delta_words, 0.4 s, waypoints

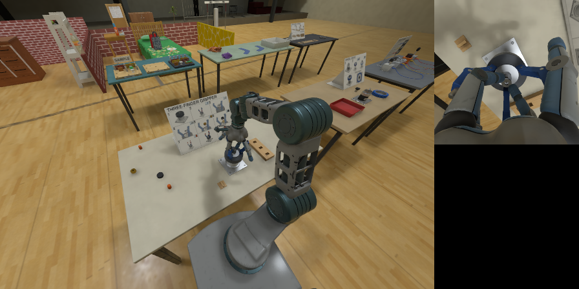R 95 585 524, 0 100 0, 71 0 71, 17, tips 0 -18 156, 107 0 151, 0 18 156, -107 0 151. Base. Head -24 47. Camera 721, 0 73 69, 100 0 0

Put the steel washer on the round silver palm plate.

R down 10 tipaway 0 close 4t500502500i503500498m500498499r497500498 B500500500
